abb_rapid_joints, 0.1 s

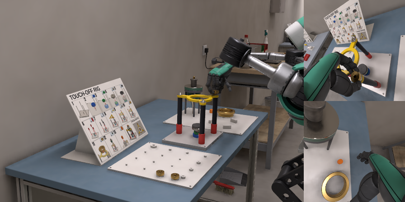R joints 112 66 -103 77 -98 77 -134, 562 -453 123, -27 18 -95, 78 -53 -33, 96, tips 15 -25 116, 21 119 116, 4 120 117, -12 120 114, -28 115 94. L joints 122 -3 -98 82 85 -107 124, 475 -79 213, 0 1 -100, -70 -71 0, 21, tips 15 -28 124, 23 -64 125, 6 -65 125, -10 -40 64, -21 -39 58. Torso joints 224. Base. Camera -87 1592 587, 46 -86 -24, -88 -47 1
T_ROB_R: MoveAbsJ [111.6,65.7,-103.3,76.9,-97.5,77.4,-133.7], vmax, fine, tool0;
T_ROB_R: g_MoveTo 96.0;
T_ROB_R: Set_thumb [15.2,-24.9,115.6];
T_ROB_R: Set_index [21.4,118.9,116.0];
T_ROB_R: Set_middle [3.7,119.5,117.2];
T_ROB_R: Set_ring [-12.4,119.5,113.7];
T_ROB_R: Set_little [-28.0,114.7,94.5];
T_ROB_L: MoveAbsJ [122.3,-2.8,-98.1,82.2,85.1,-107.1,123.9], vmax, fine, tool0;
T_ROB_L: g_MoveTo 21.5;
T_ROB_L: Set_thumb [15.0,-28.0,124.1];
T_ROB_L: Set_index [23.4,-64.1,125.3];
T_ROB_L: Set_middle [6.1,-64.8,125.2];
T_ROB_L: Set_ring [-9.7,-40.5,63.9];
T_ROB_L: Set_little [-21.1,-39.1,57.9];
Set_torso [224.1];
Set_base [0.0,0.0,0.0];

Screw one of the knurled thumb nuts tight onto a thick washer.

T_ROB_R: MoveAbsJ [111.6,65.7,-103.3,76.9,-97.5,77.4,-133.8], vmax, fine, tool0;
T_ROB_R: Set_thumb [14.8,-25.4,115.3];
T_ROB_R: Set_index [21.3,118.9,116.0];
T_ROB_R: Set_middle [3.8,119.3,117.6];
T_ROB_R: Set_ring [-12.4,119.6,113.6];
T_ROB_R: Set_little [-28.7,115.9,93.5];
T_ROB_L: MoveAbsJ [122.3,-2.8,-98.1,82.1,85.0,-107.1,123.9], vmax, fine, tool0;
T_ROB_L: g_MoveTo 6.5;
T_ROB_L: Set_thumb [19.0,-60.7,110.2];
T_ROB_L: Set_index [20.9,-46.7,118.6];
T_ROB_L: Set_middle [5.4,-48.0,117.3];
T_ROB_L: Set_ring [-9.7,-40.4,60.4];
T_ROB_L: Set_little [-19.9,-39.1,54.4];
Set_base [0.1,0.0,0.0];
